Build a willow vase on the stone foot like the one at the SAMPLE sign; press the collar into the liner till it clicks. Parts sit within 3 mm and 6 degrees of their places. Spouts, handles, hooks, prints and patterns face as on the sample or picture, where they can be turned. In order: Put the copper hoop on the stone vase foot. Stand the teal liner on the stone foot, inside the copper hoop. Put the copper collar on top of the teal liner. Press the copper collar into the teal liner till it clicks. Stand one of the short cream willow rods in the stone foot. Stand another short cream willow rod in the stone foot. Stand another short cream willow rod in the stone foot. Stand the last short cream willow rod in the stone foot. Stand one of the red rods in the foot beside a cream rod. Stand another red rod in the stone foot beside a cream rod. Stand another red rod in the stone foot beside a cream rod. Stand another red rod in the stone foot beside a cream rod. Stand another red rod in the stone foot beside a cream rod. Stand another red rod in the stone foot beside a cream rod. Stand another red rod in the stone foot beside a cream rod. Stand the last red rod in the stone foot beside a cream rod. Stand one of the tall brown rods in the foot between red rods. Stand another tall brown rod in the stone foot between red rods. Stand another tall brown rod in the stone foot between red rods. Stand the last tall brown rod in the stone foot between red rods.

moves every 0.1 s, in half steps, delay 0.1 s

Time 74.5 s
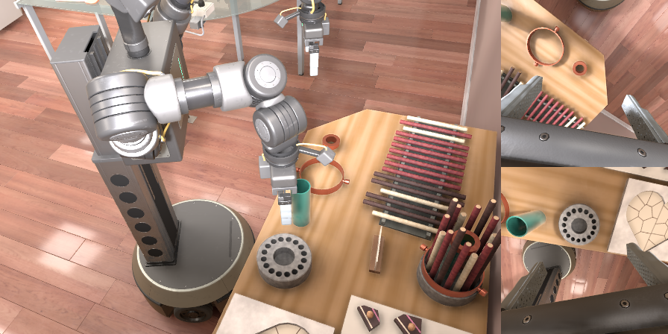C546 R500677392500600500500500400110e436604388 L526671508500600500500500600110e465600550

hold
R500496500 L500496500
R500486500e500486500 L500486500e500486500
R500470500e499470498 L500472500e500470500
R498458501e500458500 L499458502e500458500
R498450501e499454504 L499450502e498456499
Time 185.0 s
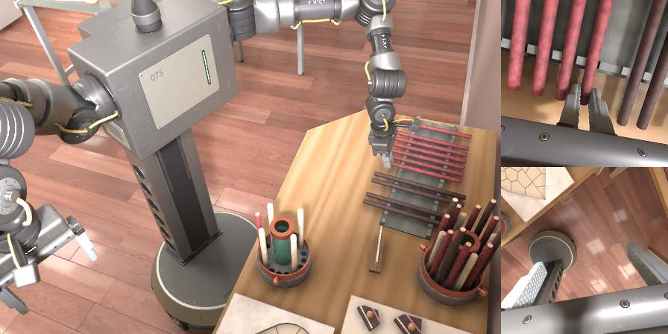C546 R409644333500600500429500429110e361571374 L584750478522597490455501411012e572645534

hold
L498480501
L498464499
L494458491501500502500
L484458479502498506500
L470452458502496514500
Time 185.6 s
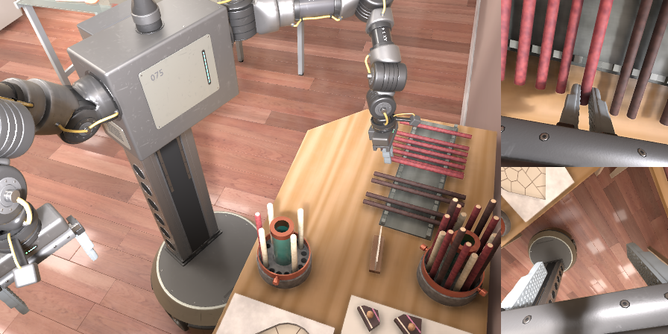C546 R409644333500600500429500429110e361571374 L582743476521597490455500411012e572642535

L457446437504494522500e503462439
L448442427507494525500
L443440424507492527500
L441442425505492528500
L441442425503492528500
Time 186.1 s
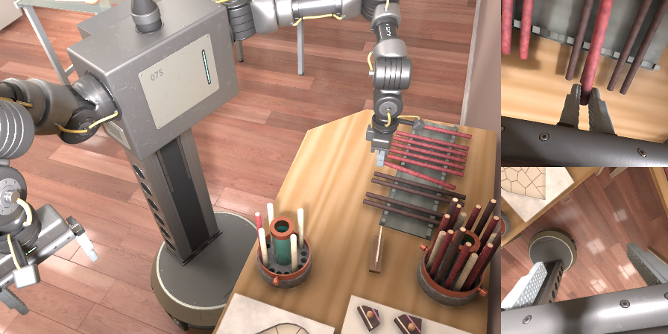C546 R409644332500600500429500429110e361570374 L569728459500600495462495408012e572633520

L441444426505492528500
L439444425506492530500
L437444424506492530500e482480430
L435444424506492530500e477476429
L435444426505492528500e471466427
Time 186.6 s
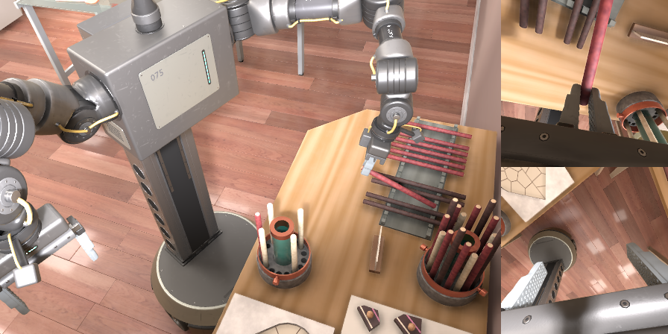C546 R409644333500600500429500429110e361571374 L555714441477597498470491405012e568628501

L435446426504492530500e469474430
L436446422504492530500
L437448424506492530500
L434448422506492530500e458492426
L434450420504492532500e452488428
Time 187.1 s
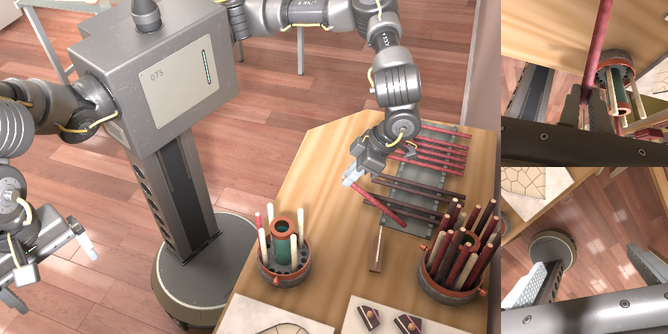C546 R409644333500600500429500429110e361571374 L535698418449586501481489402012e560623481

L435452418504492532500
L437452417506490530500
L437456417506490530500
L434460416504490532500
L430462415505492534500
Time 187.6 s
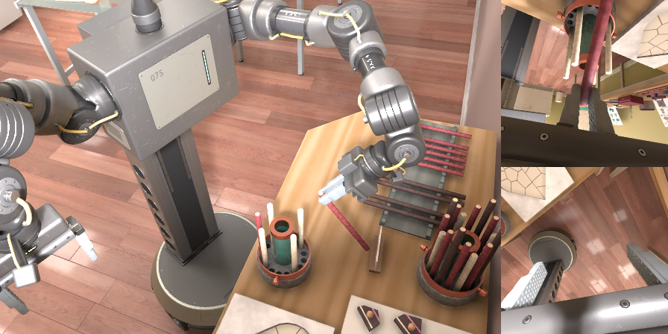C546 R409644333500600500429500429110e361571374 L518685396427568500492491401012e544622460

L427466420505490534500
L422472432505490534500
L416480448505490536500
L412490471505488536500
L416500495507488533500
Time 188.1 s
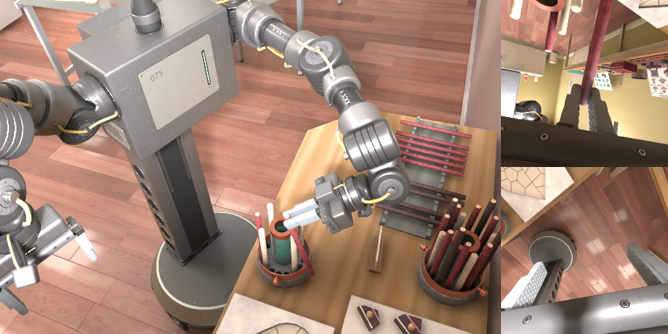C546 R409644332500600500429500429110e361571374 L497678378410543496502495400012e528632445

L430508518506492530500e540574525
L453514533503496520500e562584548
L487512537501498510500e561566550
L509512535e547540546
L518512528501500502500e534520535
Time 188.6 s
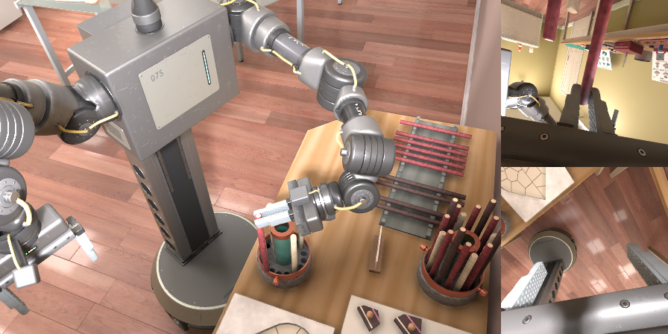C546 R409644333500600500429500429110e361571374 L484680383403524492508500400012e537650452

L514510521
L507504511
hold
hold
L501514502
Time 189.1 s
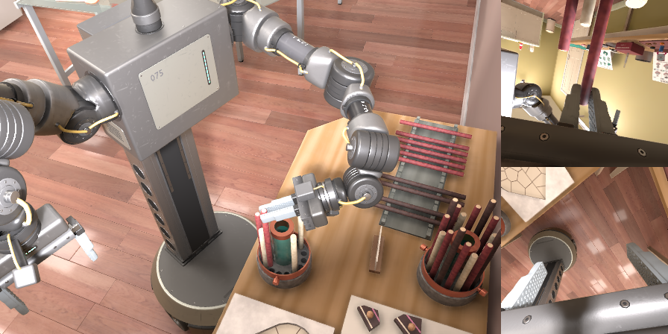C546 R409644333500600500429500429110e361571374 L486682387403524492508500400012e542653457

L501526502499498498500
L500528500
L502526499
L500522500
L500516500
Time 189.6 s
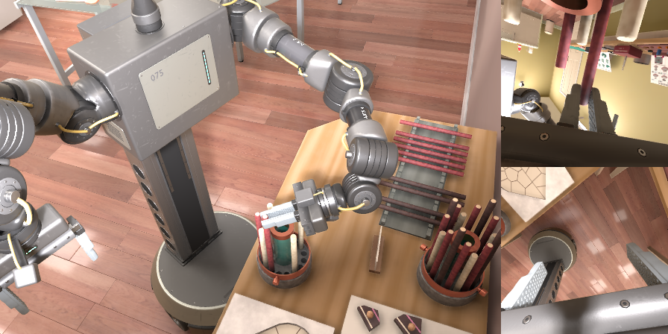C546 R409644333500600500429500429110e361571374 L486688387404525491509500400012e542656457

L500514500
L501516502
L501520502
L500524500
L500524500
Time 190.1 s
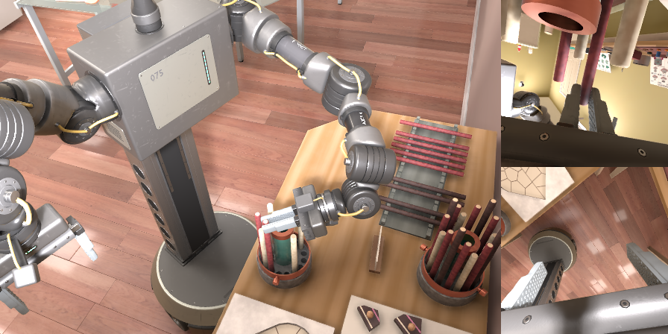C546 R409644333500600500429500429110e361571374 L486693387403524491509500400012e541658457

L500520500
L500514500
L500510500
hold
L500502500
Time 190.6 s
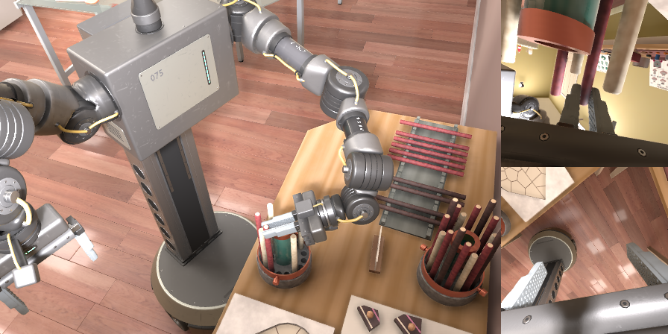C546 R409644333500600500429500429110e361571374 L486697387403525491509500400012e540659456

hold
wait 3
L500502500500500500510
L500502500500500500508
hold
hold
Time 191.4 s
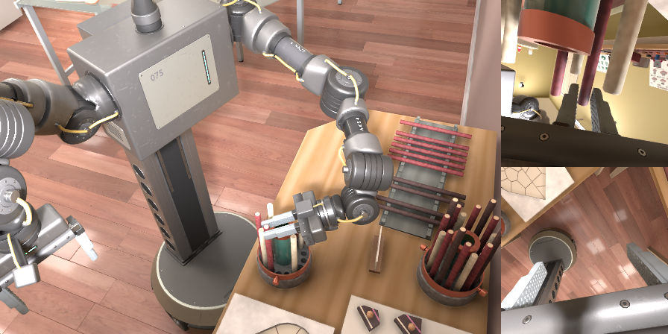C546 R409644333500600500429500429110e361571374 L486697387403525491509500400022e540659456

L506492500
L515476502
L520470505
L518474506
L524482512498502494500
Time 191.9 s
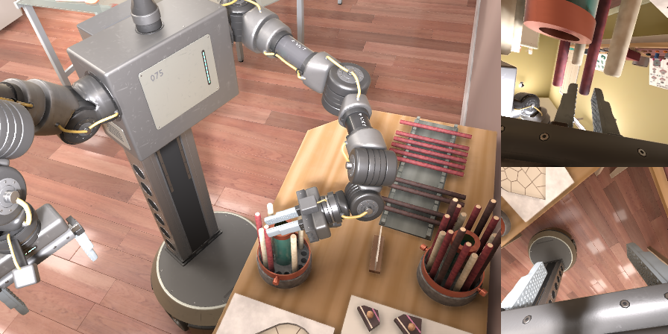C546 R409644333500600500429500429110e361571374 L489694387404525491509500400020e541657456

L538490527496504486500
L555502545497506480500
L572512562495508472500
L581520574493510467500e552446557
L580528578493512465500e551444559
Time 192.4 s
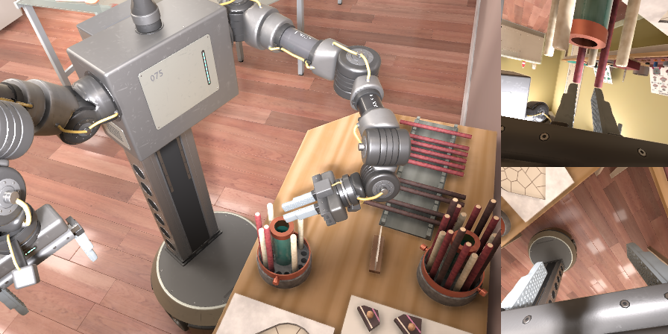C546 R409644332500600500429500429110e361571374 L501693396408538494505496400020e549648463

L577532579495512464500e542452557
L574536576495510464500
L574538578495510464500
L572540578493510465500
L573542580492510463500
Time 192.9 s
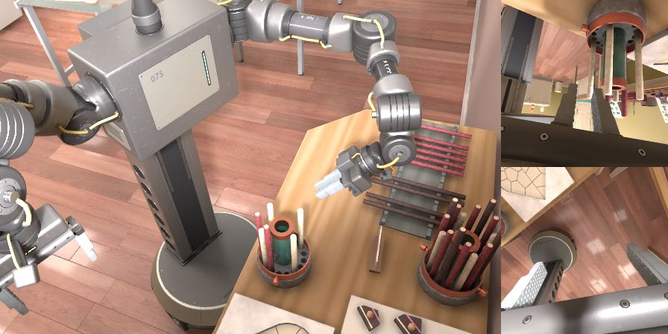C546 R409644332500600500429500429110e361571375 L522702417425566499493490401020e561637480

L573544580495510464500
L572542578495510464500
L572544578495510464500
L572544578495510464500
L574544578495510464500
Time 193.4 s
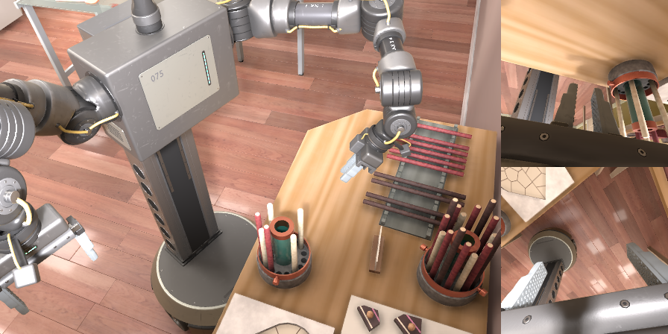C546 R409644333500600500429500429110e361571375 L541713438450587499481488403020e568633498

L574544576492512463500
L574544576493510465500e510496568
L574542576495510464500
L573540574495510464500
L574540576492510463500
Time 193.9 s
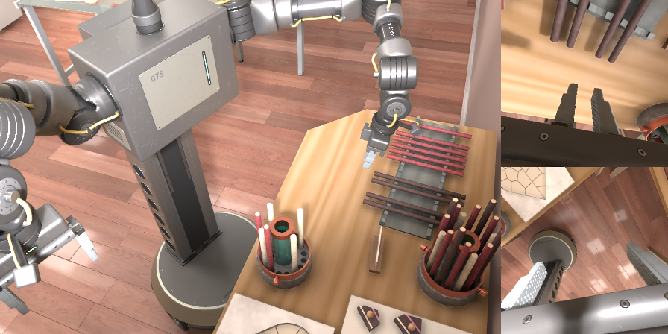C546 R409644333500600500429500429110e361571375 L561725458480598497468491406020e572633517

L574538576493510465500
L571536574495510466500
L567532567493508467500
L554528556495506472500
L540526543497506480500
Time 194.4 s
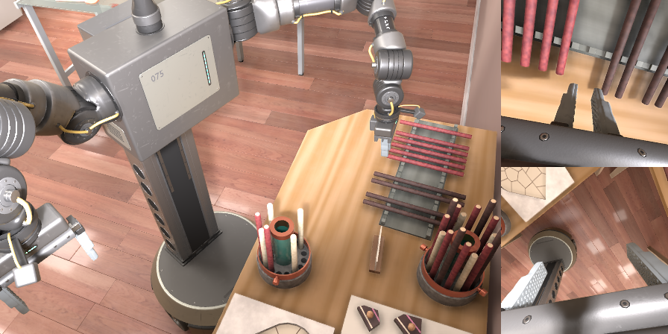C546 R409644333500600500429500429110e361571375 L581735478512599491458497409020e572637537

L525524524499504488500
L511522510
L502516501499500498500
hold
hold
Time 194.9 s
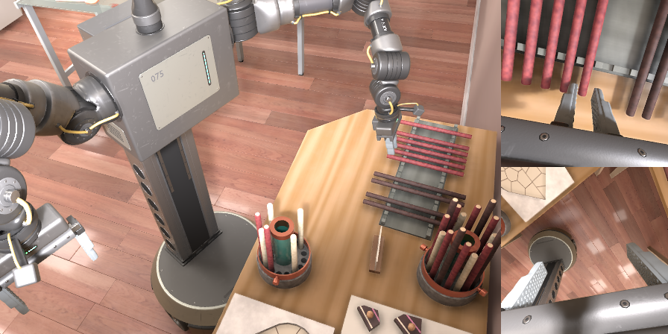C546 R409644333500600500429500429110e361571375 L587741484522597489455500411020e571641544

hold
L498514501
L498530501
L500534500
L500528500
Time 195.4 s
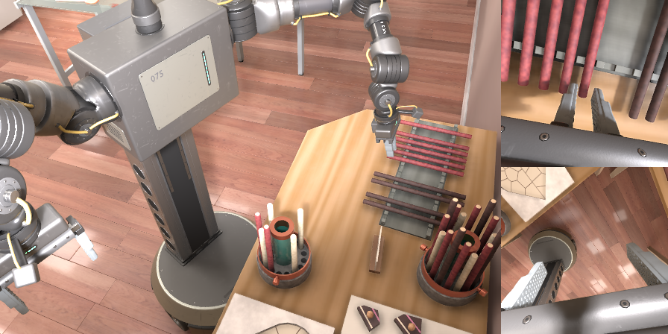C546 R409644333500600500429500429110e361571375 L587744484522597489455500411020e571643543

L500522500
L500514500
L500506500
L500502500
hold
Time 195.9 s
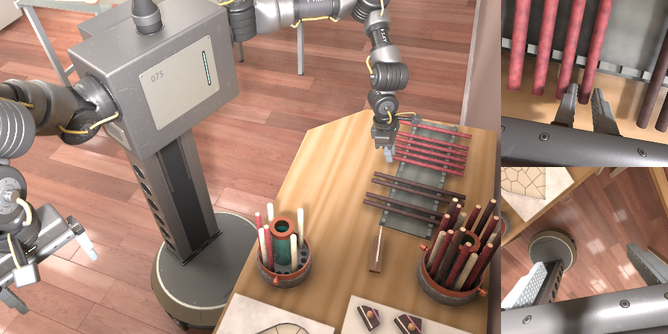C546 R409644333500600500429500429110e361571375 L587749484522597489455500411020e571646542

L500500500500500500479
hold
hold
hold
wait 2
L500480500
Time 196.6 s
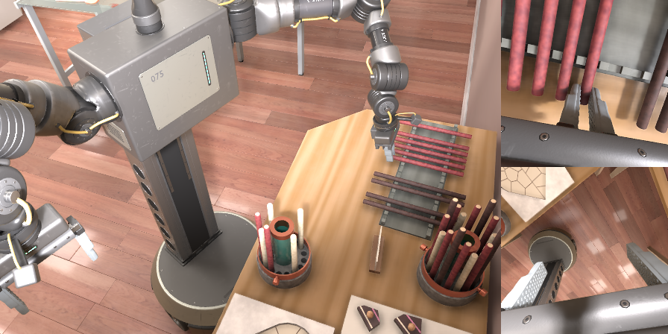C546 R409644333500600500429500429110e361571375 L587750484522597489455500411012e571646542

L498460499
L491454488499498504500
L481454474501496510500
L464448451503494518500e507466455
L451440432505490526500e509458431
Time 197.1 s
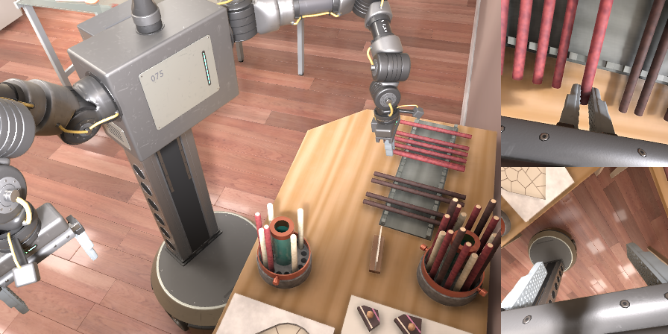C546 R409644333500600500429500429110e361571375 L584739480517598489457498410012e571642542

L443438424504490530500
L440438421504490530500
L438440423504490530500
L439440425502488532500
L438438423502488532500
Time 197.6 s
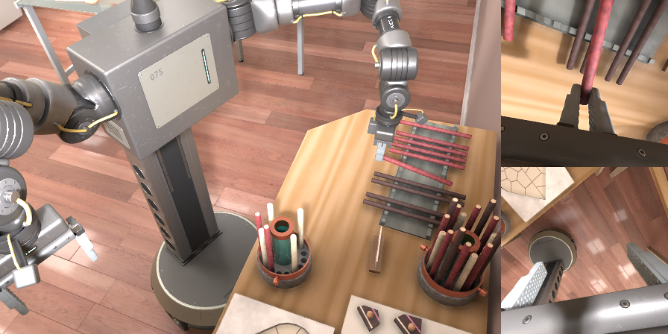C546 R409644333500600500429500429110e360570374 L568723460491599493467491406012e572633523

L436436422502488532500
L437438424504490532500e489478435
L434438422504490532500e484472432
L436440422502488531500e481470437
L436440422502488532500e479478435
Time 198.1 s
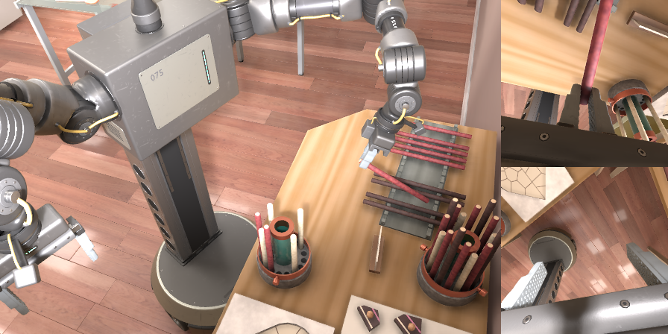C546 R409644333500600500429500429110e361571374 L551706439463593494481486403012e569627505

L436442420502488532500
L434446416503488534500
L436452413503488534500
L437456409503488534500
L437462409503488534500
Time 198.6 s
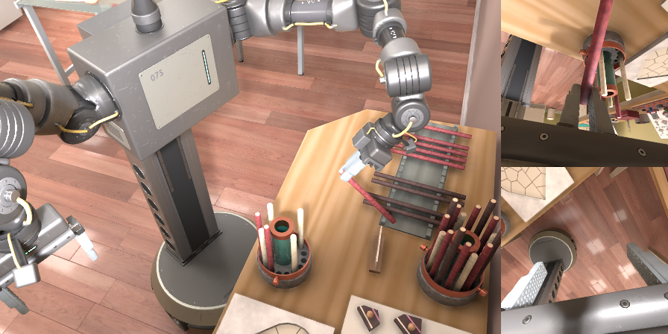C546 R409644333500600500429500429110e361571374 L533691417437577491497486401012e563625487

L436466405501486535500
L436472405501486537500
L436476405503486536500
L434478408503486536500
L434480414503486536500
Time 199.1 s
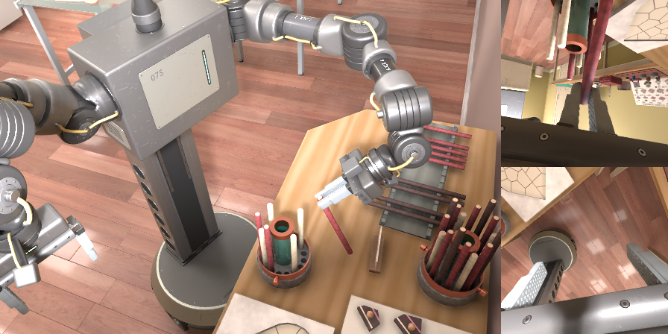C546 R409644333500600500429500429110e361571374 L516683391417553485513491401012e552633466

L433482425503486534500
L435484443502488532500
L446490469501490527500
L457498493501492520500
L474506519501494512500
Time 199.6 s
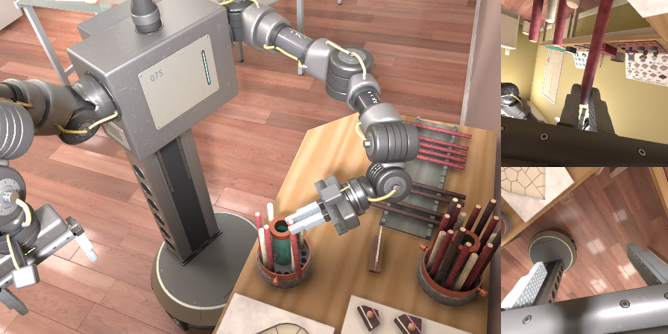C546 R409644332500600500429500429110e361571374 L499680376407528477524499403012e542645455

L486512535500498506500
L495512536
L497508528500500500500
L498504515
hold
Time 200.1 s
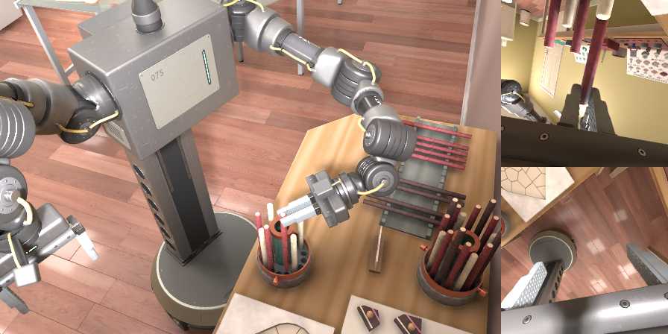C546 R409644333500600500429500429110e361571374 L496682383406524475526500403012e548659464

hold
hold
L500512500
L500524500
L500530500
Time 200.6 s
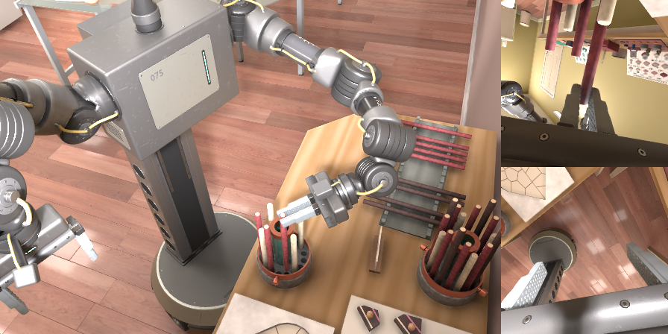C546 R409644333500600500429500429110e361571374 L496684384406524475526500403012e549659465

L500526500
L500522500
L501516502
L501514502
L502516499
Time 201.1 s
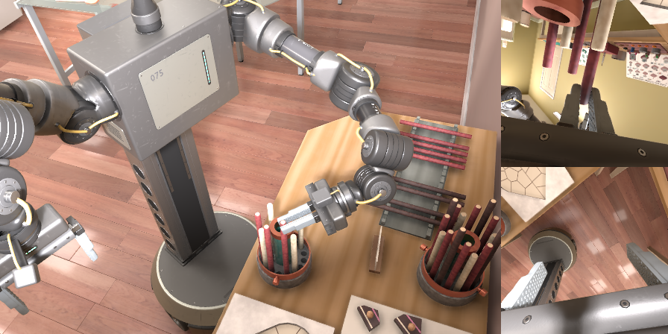C546 R409644333500600500429500429110e361571374 L496690384406524475526500403012e547662464

L500520500
L500522500
L500524500
L500520500
L500514500
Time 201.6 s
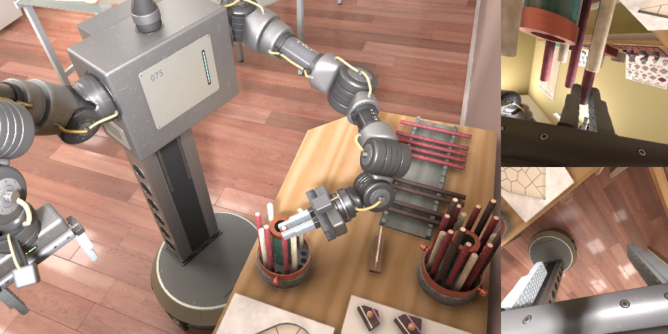C546 R409644333500600500429500429110e361571374 L496695384406524475526500403012e546664464

L500510500
hold
L500502500
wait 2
L500502500500500500510
L500502500500500500508
hold
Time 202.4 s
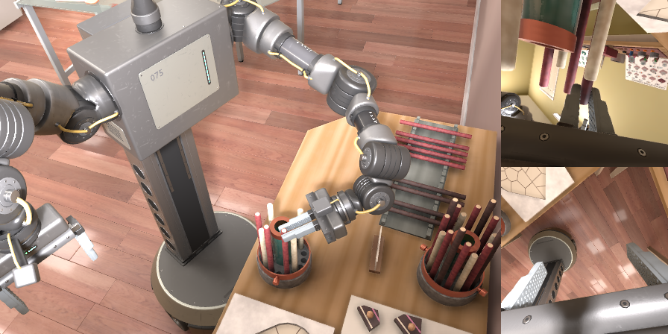C546 R409644333500600500429500429110e361571374 L496697384406524475526500403012e546664463

hold
L505490503
L514474505
L519468508
L519474508499500498500
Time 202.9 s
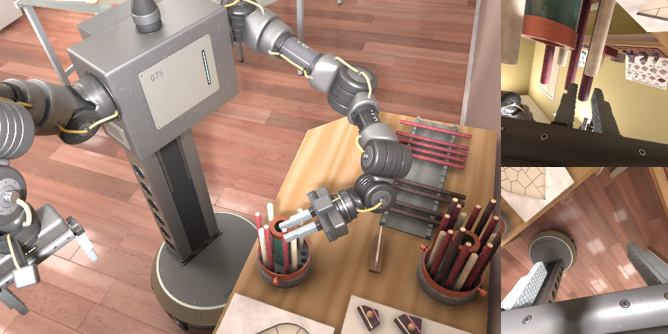C546 R409644333500600500429500429110e361571374 L498695384406524475526500403020e547663464

L524488519498502494500
L536498534498506486500
L551510553498508478500
L564522572496512470500
L571534583497514466500e545446552
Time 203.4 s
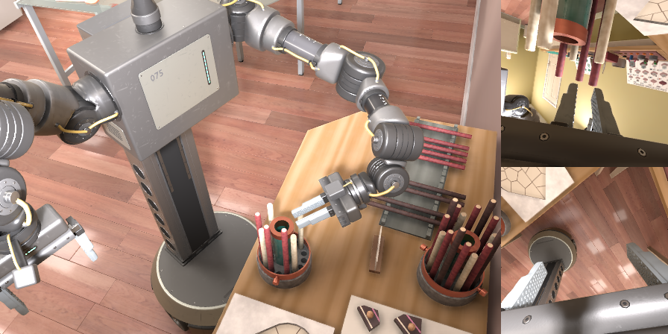C546 R409644332500600500429500429110e361571374 L506693391408533478523497403020e552657469

L572536585497514464500
L570538585497512464500
L568540586497512464500
L566540586497514464500
L566540586497514464500
